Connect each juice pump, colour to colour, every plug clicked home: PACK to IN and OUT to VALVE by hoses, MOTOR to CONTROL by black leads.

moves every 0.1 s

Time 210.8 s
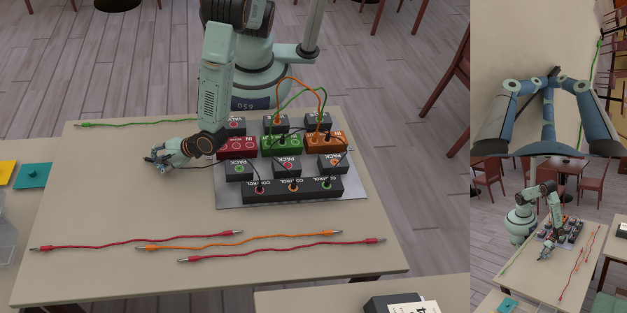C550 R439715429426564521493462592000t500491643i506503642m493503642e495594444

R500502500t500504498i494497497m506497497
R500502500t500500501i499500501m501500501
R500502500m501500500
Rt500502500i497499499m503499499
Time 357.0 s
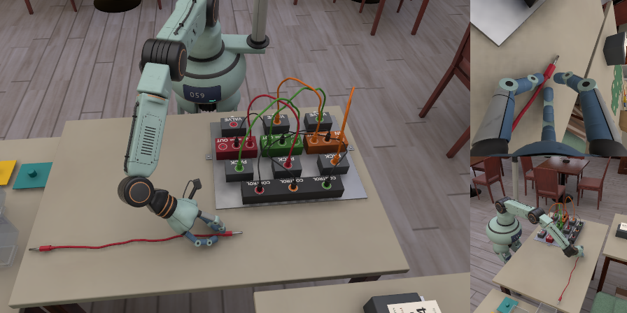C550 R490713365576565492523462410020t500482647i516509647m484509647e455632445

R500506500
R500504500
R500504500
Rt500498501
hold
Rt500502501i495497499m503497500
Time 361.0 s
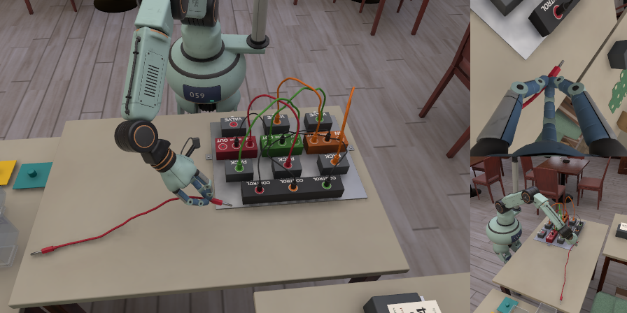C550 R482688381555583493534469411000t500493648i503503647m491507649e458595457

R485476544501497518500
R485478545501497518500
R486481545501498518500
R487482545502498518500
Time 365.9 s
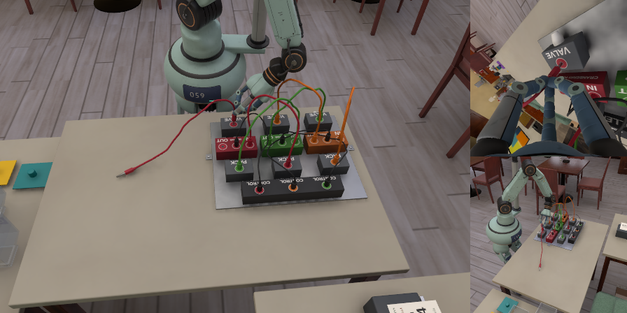C550 R503691465437577493547531418000t500493648i503503646m491507649e506568493

R498500500501500493500
R497499499502500485500t500504497i498497497m507494495
R495498499502500481500t500497498i505502499m500498497
R495499499502500481500t500492499i510505501m495501498
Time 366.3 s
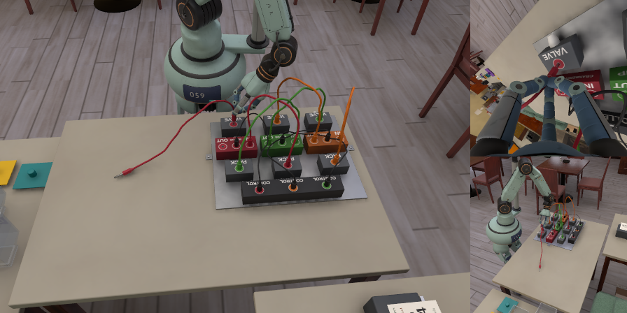C550 R503691464451587495552524418001t500491647i504504645m491507648e498563496

R496500499502500482500t500492499i510505501m495502498
R496501500502500482500t500493500i507503501m495502499
R495501500502500482500t500498500m498501500
R495501499502500481500
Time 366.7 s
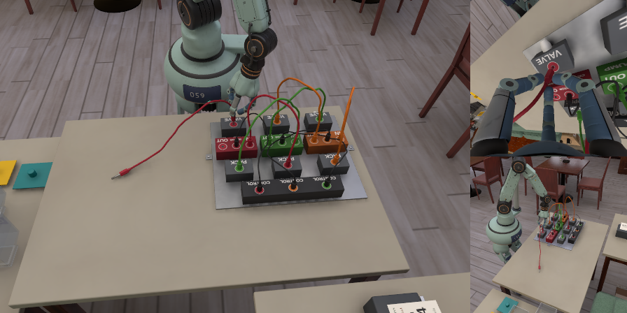C550 R501691464477597498557512419017t500483647i514508646m486508646e486557501

R496502499502500482500
R496502499501500483500
R497501499500500489500
R499500499
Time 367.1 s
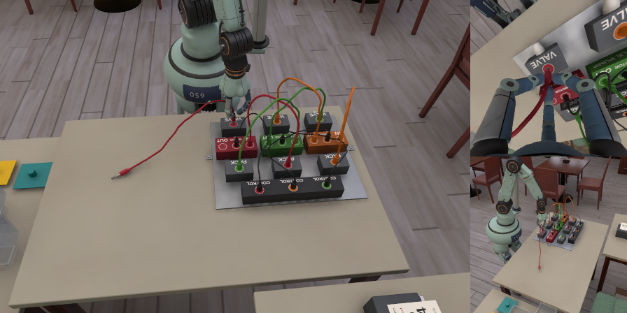C550 R500692464500600499559500419017t500484647i514508647m486508646e479555503

hold
hold
Rt500505500i496498500m504498500
hold
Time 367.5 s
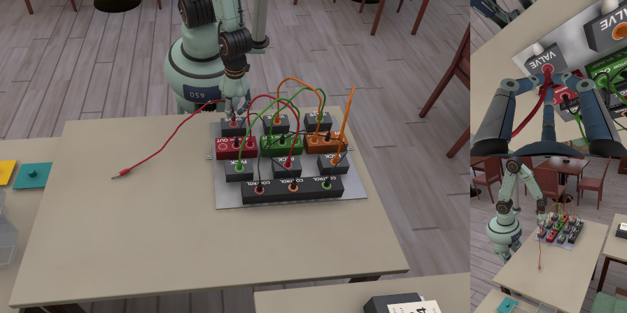C550 R501692464500600500559500419015t500485647i513508647m487508646e479555503

Rt500505500i496497500m504498500
Rt500505500i495497500m504497500
Rt500500499i495497500m500499500
Rt500499500i495497500
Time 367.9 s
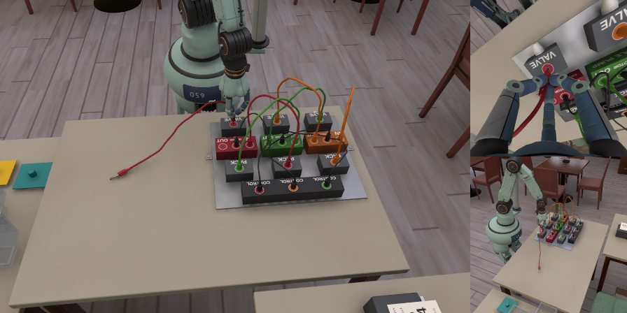C550 R501692464500600500559500419006t500489647i508504647m489507647e479555504

Ri495497499
Ri495497500
Ri495497500
Rt500509496i491495494m510494494
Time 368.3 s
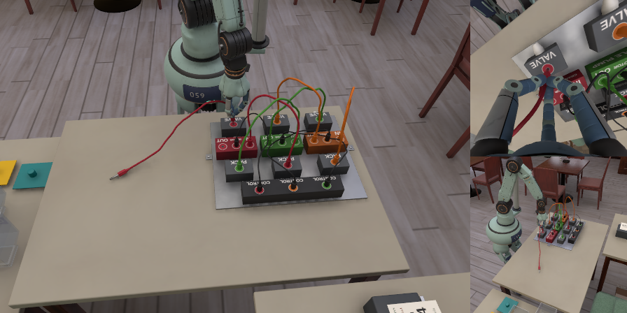C550 R501692464500600500559500419004t500487647i503502648m488507647e479555503

Rt500516492i483491487m519489489
Rt500517491i482490485m521488487
Rm520488487
R499500501
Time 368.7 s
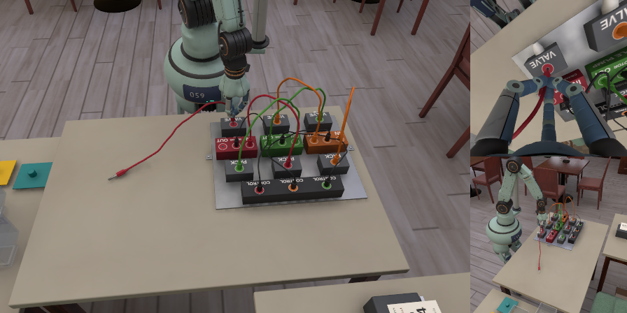C550 R501692464500600499559499419000t500490646i502501647m490506647e479555503

hold
R500501501
R500502500t500517490i480488483m522486485
R500506501t500519488i478487480m525485482
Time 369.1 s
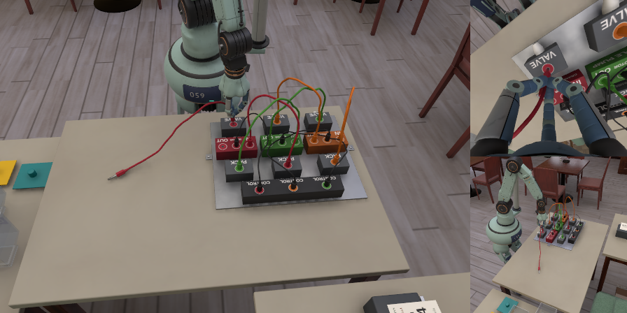C550 R501692464500600499559499419000t500491646i502501647m490506647e479555503

R500510501501500500500t500520487i476486478m527484480
R500515502
R500519502
R499523502
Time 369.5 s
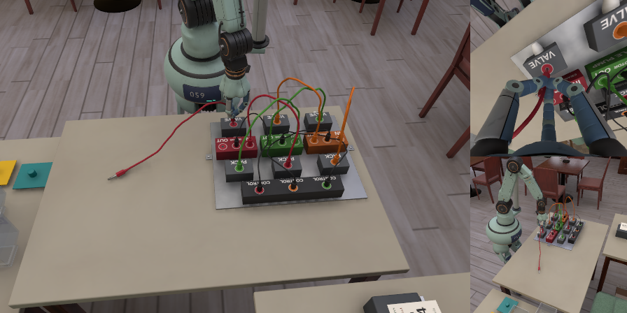C550 R501693464500600498559499419000t500490646i501502645m489506646e480556502

R499527502
R498531503
R501501498500500500500
hold
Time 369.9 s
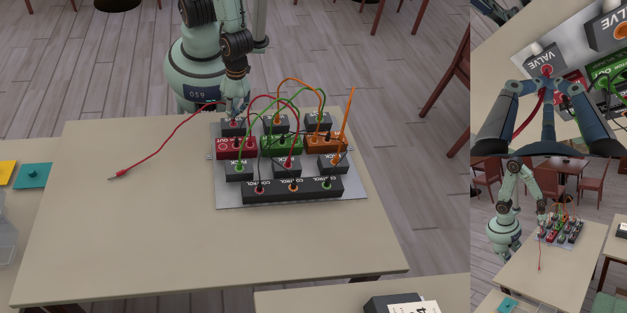C550 R501693464499600498559498419000t500490645i501502644m489506645e480556502

R500500497500500500500
hold
hold
hold
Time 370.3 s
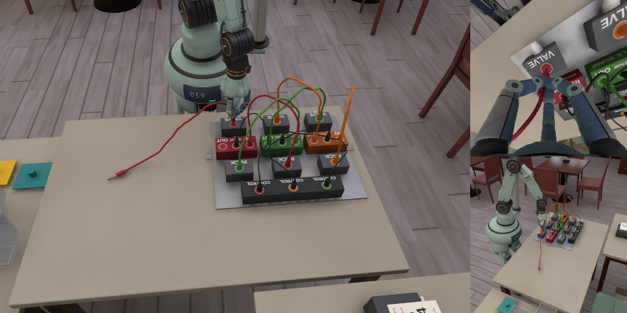C550 R501693463499600498559499419000t500490646i501501645m490506647e480556503

hold
hold
R499507499
R499511499
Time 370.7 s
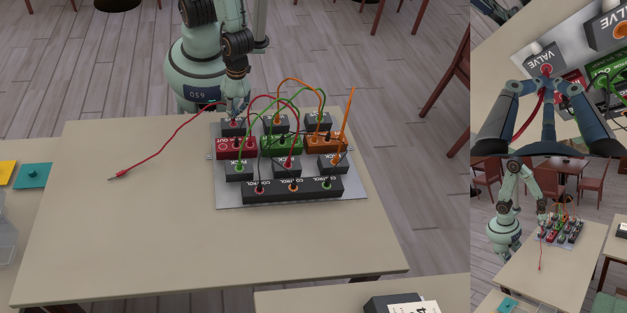C550 R501693463499600498559499419000t500490646i501501645m490506647e480556503

hold
R500511498501500499500
hold
hold
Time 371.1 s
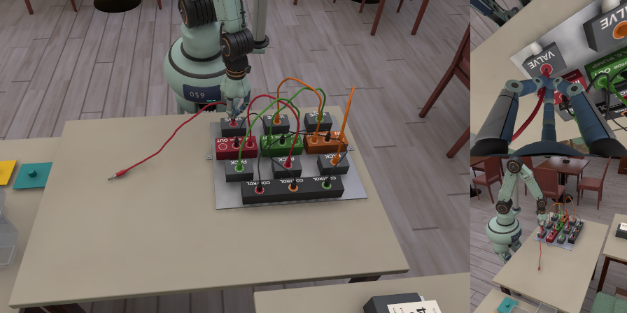C550 R501693463499600498559499419000t500490646i501501645m490507647e480556502

hold
hold
hold
R499516498
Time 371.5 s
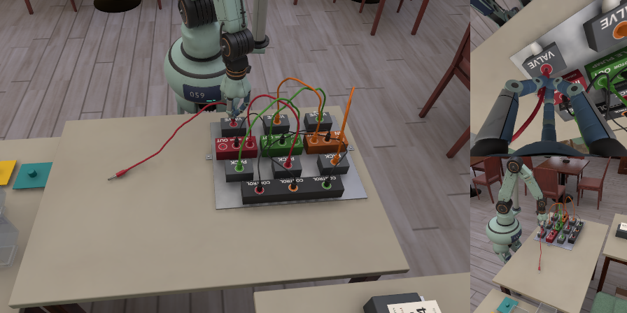C550 R501693463499600498559499419000t500490645i501501645m490507647e480556502

R499520498
R499520499
hold
hold
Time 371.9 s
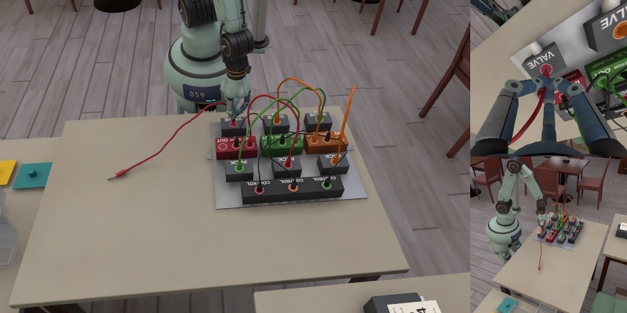C550 R501693463499600498559498419000t500490645i501502644m490507647e480556502

hold
R497515500t500518490i481487484m524485482
R496510501t500507496i494495494m512492491
R496506500t500495500i510505501m498500498
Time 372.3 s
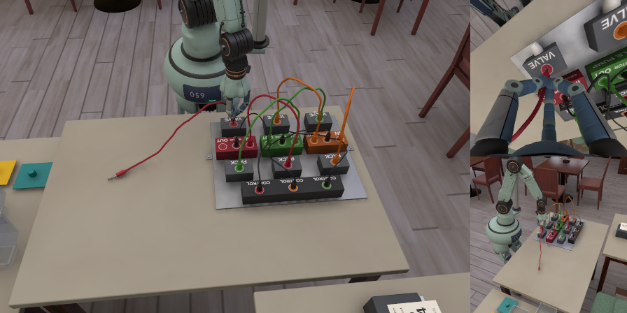C550 R501693464500600498559498419000t500490645i501502644m490508646e480556503

R497503500t500490501i516508502m493503500
R498501499t500488502i518509503m491502501
R498500499t500489503i511505502m491502502
R500499500t500497501i504502501m497501501
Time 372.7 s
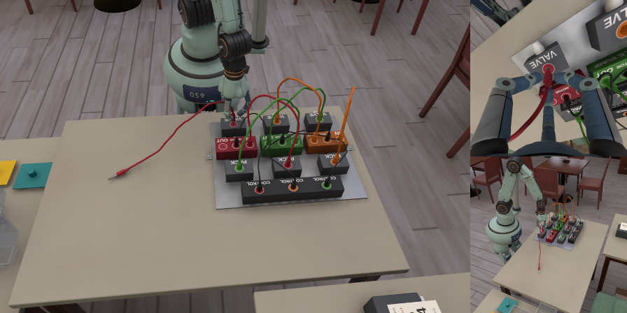C550 R500693464500600498559499419026t500478647i518510646m482510647e480556502

Rt500501500
R501503500i499500500m501500500
R500507500
R500509500t500501500
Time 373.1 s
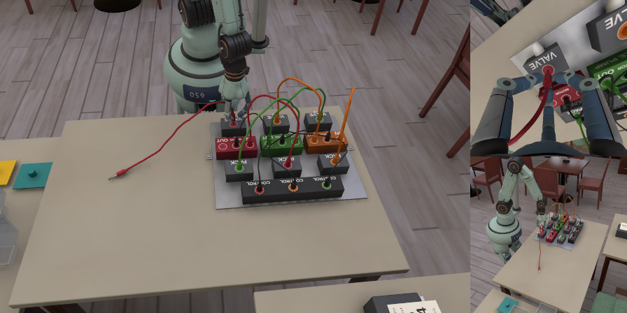C550 R500695464500600498559499419024t500480646i517510646m483510647e480556501

R500508500
hold
R500500500
hold
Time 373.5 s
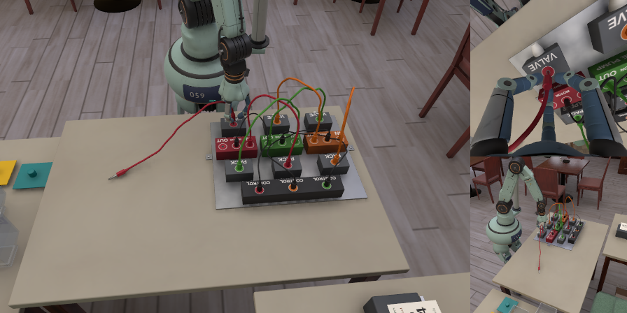C550 R500696464500600498559499419024t500480646i517510646m483510647e481557500

hold
hold
R500491500
R500484500
R500488501
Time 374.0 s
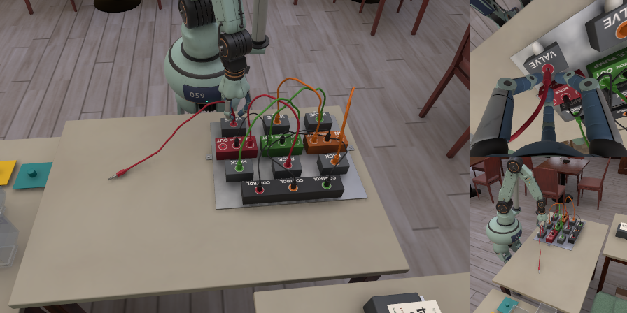C550 R500693464500600498559498419024t500480646i517510646m483510647e479555503

hold
hold
hold
Rt500503500i497498500m503498500
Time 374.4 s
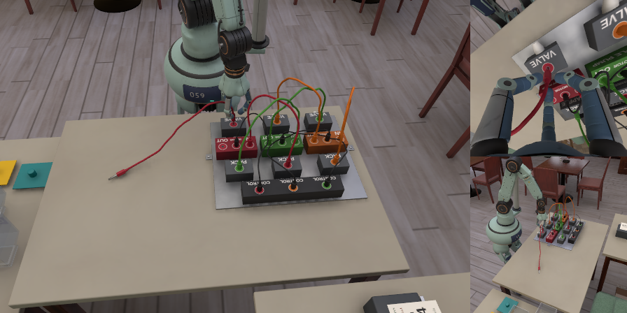C550 R500692464500600498559499419024t500480646i517510646m483510647e479555504

Rt500505498i494496497m507496497
Rt500503500i497498500m503498500
Rt500506498i492496497m508495496
Rt500498501i502501501m499501501
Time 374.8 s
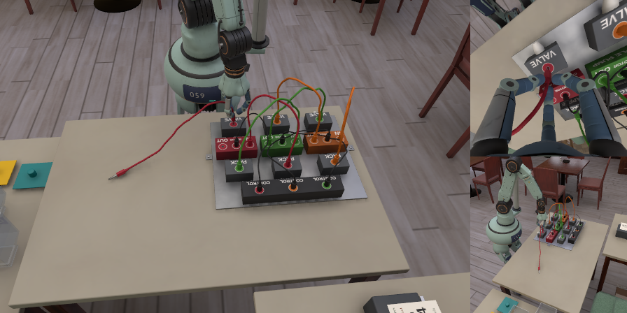C550 R500692464500600498559499419012t500485646i512507645m488507645e479555504

Rt500498501i502501501
hold
hold
hold
R499500500t500503500i498499500m502498500
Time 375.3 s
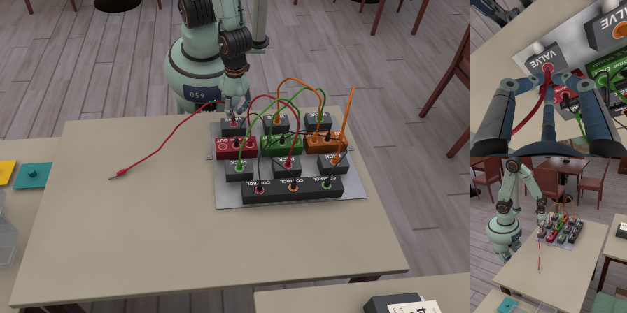C550 R500692464500600498559499419016t500483647i514508646m487508646e479555504

R498500500t500505500i497498500m504498500
Rt500505500i497498500m504498500
Rt500505500i496498500m504498500
R500501500t500505500m502499500
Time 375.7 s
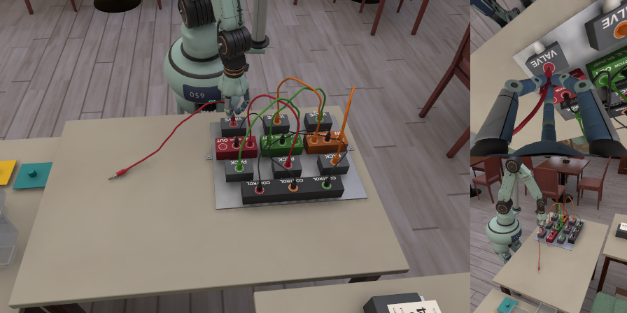C550 R500692464500600498559499419008t500488647i510506646m490507647e479555504

R500502500t500499500i496498501m499500500
R500506501i496498500
R500510501i496497500
R501512500t500502499i498499499m502498499
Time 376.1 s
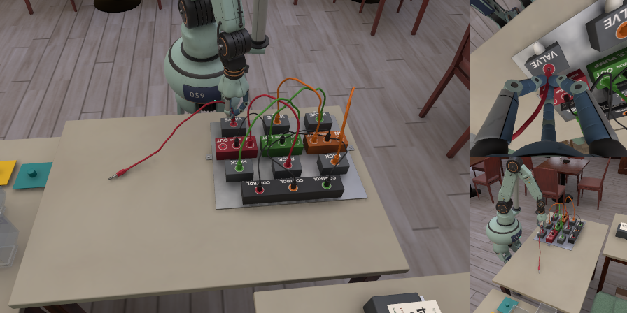C550 R500693464500600498559498419006t500488647i506504647m488507647e479555503

R501515501t500507497i493496496m509495496
R501518501
R500517500
R499519500
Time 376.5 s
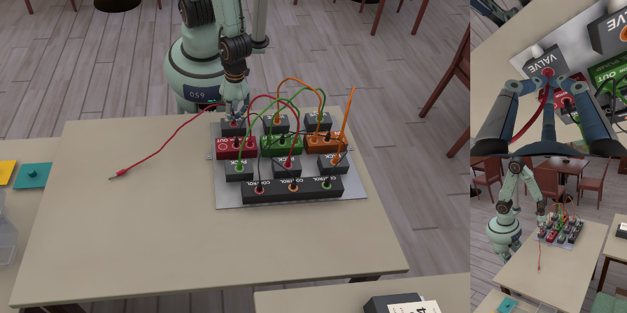C550 R501697464500600498559498419005t500489646i507504646m490507647e481557499

R499517500
R499514500
hold
hold
R499517499
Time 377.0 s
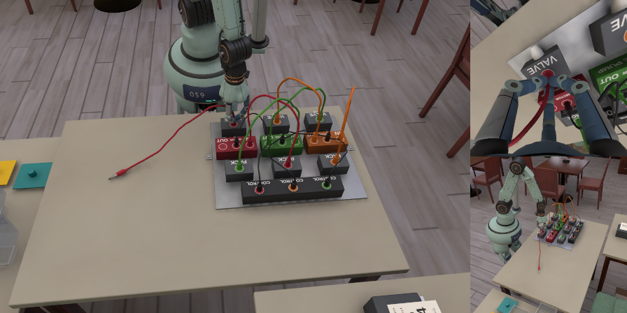C550 R501699464500600498559498419005t500490645i507505646m490507646e482558498

R499519499
R499519499
hold
hold
R499514499t500503500i496497499m504497499
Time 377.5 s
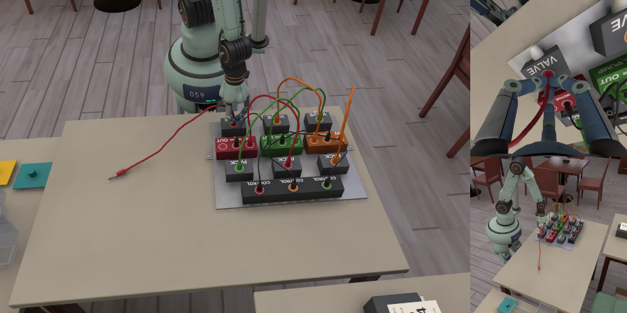C550 R501699464500600498559498419005t500489645i507505645m490507646e482558497

R499509499t500501500i499500500m501500500
R499506499t500498500i502501500m498501500
R499502499t500496500i504502500m496502500
R499495499t500496500i503502500
